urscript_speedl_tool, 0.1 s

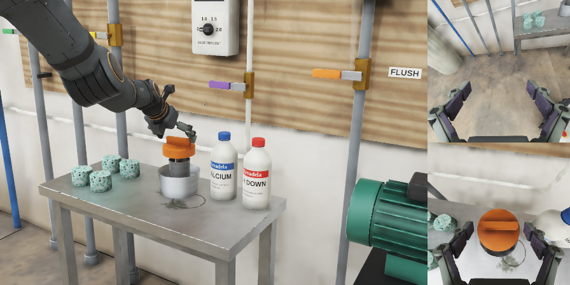R -109 367 1217, 29 69 66, 92 0 -40, 98. L -857 318 837, 23 56 80, 89 22 -41, 106. Camera 543, 0 30 95, 100 0 0

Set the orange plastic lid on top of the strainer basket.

speedl(in_tool([0.011, -0.006, -0.218, 0.00, 0.00, 0.00]), a=5) # right
rq_move(1) # right
speedl(in_tool([0.000, 0.000, 0.000, 0.00, 0.00, 0.00]), a=5) # left
rq_move(0) # left
